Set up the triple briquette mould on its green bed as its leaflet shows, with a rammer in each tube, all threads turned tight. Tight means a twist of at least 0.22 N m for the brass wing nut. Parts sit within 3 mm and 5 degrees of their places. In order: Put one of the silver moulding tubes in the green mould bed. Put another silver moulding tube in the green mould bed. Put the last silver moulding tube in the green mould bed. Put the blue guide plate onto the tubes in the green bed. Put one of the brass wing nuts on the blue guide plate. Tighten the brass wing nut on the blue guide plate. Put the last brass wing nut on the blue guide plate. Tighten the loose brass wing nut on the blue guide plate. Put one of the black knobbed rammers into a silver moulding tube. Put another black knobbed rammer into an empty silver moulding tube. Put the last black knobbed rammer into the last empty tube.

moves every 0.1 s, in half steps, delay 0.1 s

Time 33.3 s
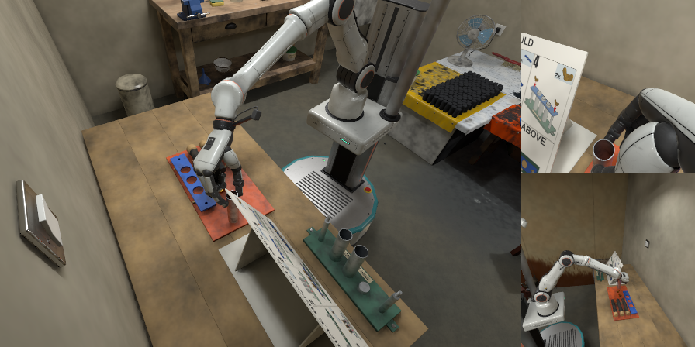C547 R483662378534588466430500429017t522539677i522593678m509562605r486557594l470556584e556565483

Rt501518495i502484495m500500496r500500496l501500496
Rt502527492i503478492m500499495r500500496
Rt502525493m500500495r500500496l501501496
Rt503525493i504477493m500500495r500500496l501501496
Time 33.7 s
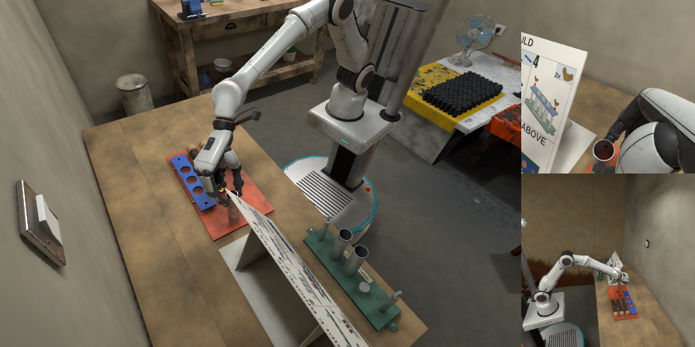C547 R483663378534588466430500429015t521540676i522591678m509561602r486557590l470556581e556565483

Rm500500496r500501496
Rm500500496r500501496l500501497
Rm500500496r500501496l500501497
Rm500500496r499501496l500501497
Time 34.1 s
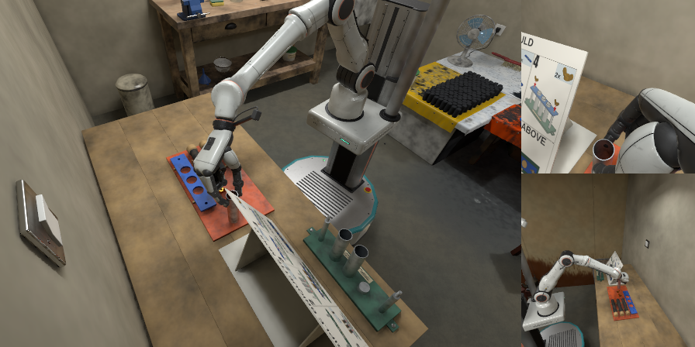C547 R483663378534588466430500429014t521541676i522591678m509562596r486557585l470557577e556565483

Ri503476492m500500496r499501497l500501497
hold
R502484501m500501497r500502498l500501498
R504456502
